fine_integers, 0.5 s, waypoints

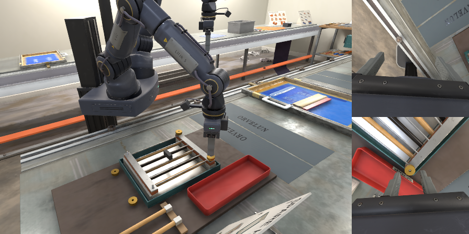R 466 -475 110, 0 0 -100, 7 100 0, 41. L 442 57 330, 0 0 -100, 0 -100 0, 110. Base. Camera 440 -1064 544, -13 87 -48, 99 13 -3
46585,-47533,11045,1161,31392,-4,4098,44203,5716,33016,-31398,-1,30,11000,0,0,0

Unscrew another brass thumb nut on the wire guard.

46631,-47671,7399,1017,31382,-22,4098,44186,5719,33044,-31411,1,14,11000,4,-2,3
